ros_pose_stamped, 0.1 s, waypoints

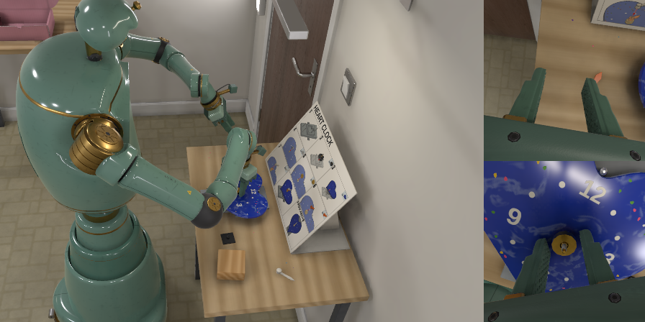R 449 -73 58, 0 0 -100, 63 -78 0, 33. L 464 166 120, 54 -6 -84, -12 -99 0, 40. Base. Camera 185 -1157 1252, 17 70 -69, 98 -17 7
right_pose: {position: {x: 0.4486, y: -0.0727, z: 0.0581}, orientation: {x: 0.943, y: 0.332, z: 0.000, w: 0.001}}
right_gripper: {position: 0.0334}
left_pose: {position: {x: 0.4641, y: 0.1662, z: 0.1198}, orientation: {x: 0.958, y: -0.060, z: 0.280, w: 0.015}}
left_gripper: {position: 0.0400}
base: {forward: 0.0000, left: 0.0000, turn_left: 0.000}

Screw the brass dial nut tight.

right_pose: {position: {x: 0.4487, y: -0.0728, z: 0.0581}, orientation: {x: 0.810, y: 0.586, z: 0.000, w: 0.000}}
left_pose: {position: {x: 0.4643, y: 0.1661, z: 0.1198}, orientation: {x: 0.958, y: -0.057, z: 0.281, w: 0.014}}
base: {forward: -0.0001, left: 0.0000, turn_left: 0.000}
